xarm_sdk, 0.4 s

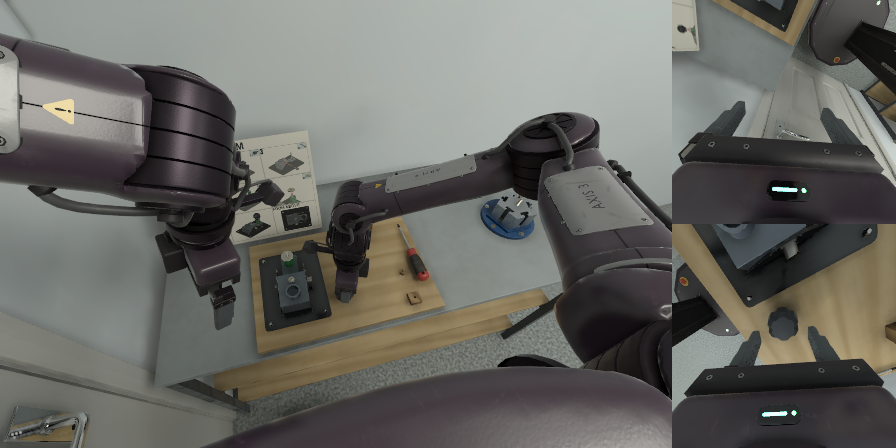R 427 -141 84, 1 0 -100, 91 -41 1, 68. L 353 101 373, -2 28 -96, -95 -30 -6, 110. Base. Head -17 52. Camera 127 -22 750, 58 -17 -79, -29 -96 0
right.set_servo_cartesian([426.6, -140.8, 84.1, 179.6, -0.3, 66.0])
right.set_gripper_position(525)
left.set_servo_cartesian([353.5, 100.8, 373.0, -176.2, 16.1, -71.5])
left.set_gripper_position(850)
base.move(0.0, 0.0, 0.0)
head.move(-16.6, 52.3)

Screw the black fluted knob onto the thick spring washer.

right.set_servo_cartesian([427.8, -136.6, 53.7, 180.1, 0.3, 66.5])
left.set_servo_cartesian([353.9, 101.2, 372.8, -176.2, 16.1, -71.5])
